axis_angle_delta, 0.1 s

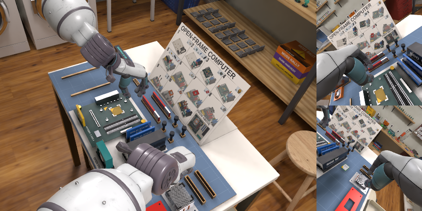R 751 -429 183, 0 0 -100, 95 32 0, 10, tips 21 36 154, 24 79 154, 9 54 93. L 789 -28 127, 0 0 -100, -100 -7 0, 22, tips 21 -37 153, 33 -79 154, 9 -79 155. Camera 501 -738 926, 33 58 -75, 91 -41 8

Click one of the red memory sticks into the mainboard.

right position: 0.0 0.0 0.0; rotation: 0.93 -0.07 0.36 0.1; gripper: 0.9; thumb: 0.0 0.0 0.0; index: 0.0 -0.1 0.0; middle: 0.0 0.0 -0.1
left position: 6.6 -1.0 -0.2; rotation: -0.20 -0.27 0.94 1.1; gripper: 2.2; thumb: 0.0 0.0 0.0; index: 0.0 0.0 0.0; middle: 0.0 0.0 0.0
